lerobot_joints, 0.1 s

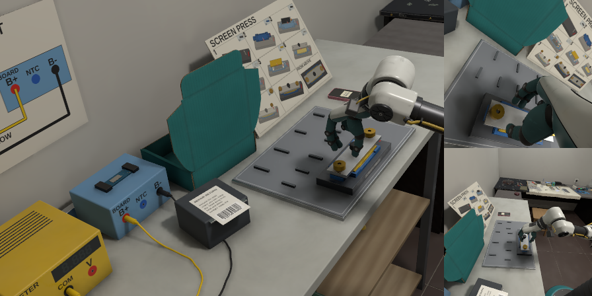R joints 4 20 105 4 -75 27, 462 -369 99, 0 -1 -100, 92 -38 0, 35, tips 14 22 125, 24 71 126, 7 72 126, -10 41 66, -22 39 59. Torso joints 444. Base. Camera 167 634 771, 45 -72 -53, -88 -46 -12
{"j1.pos": 4.5, "j2.pos": 20.4, "j3.pos": 104.8, "j4.pos": 4.2, "j5.pos": -75.3, "j6.pos": 27.1, "grip.pos": 36, "thumb_x.pos": 14.2, "thumb_y.pos": 21.8, "thumb_z.pos": 124.6, "index_x.pos": 23.6, "index_y.pos": 71.4, "index_z.pos": 125.7, "middle_x.pos": 6.6, "middle_y.pos": 71.6, "middle_z.pos": 125.6, "ring_x.pos": -9.8, "ring_y.pos": 40.6, "ring_z.pos": 66.4, "little_x.pos": -21.7, "little_y.pos": 39.5, "little_z.pos": 59.5, "t1.pos": 444.1, "forward.pos": 0.0, "left.pos": 0.0, "turn_left.pos": 0.0}

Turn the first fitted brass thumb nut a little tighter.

{"j1.pos": 1.4, "j2.pos": 33.4, "j3.pos": 105.2, "j4.pos": 28.6, "j5.pos": -67.4, "j6.pos": 8.7, "grip.pos": 36, "thumb_x.pos": 13.9, "thumb_y.pos": 21.4, "thumb_z.pos": 124.4, "index_x.pos": 24.1, "index_y.pos": 72.2, "index_z.pos": 125.7, "middle_x.pos": 6.4, "middle_y.pos": 72.0, "middle_z.pos": 125.6, "ring_x.pos": -9.8, "ring_y.pos": 40.6, "ring_z.pos": 66.5, "little_x.pos": -20.9, "little_y.pos": 38.6, "little_z.pos": 59.9, "t1.pos": 444.1, "forward.pos": 0.0, "left.pos": -0.1, "turn_left.pos": 0.0}
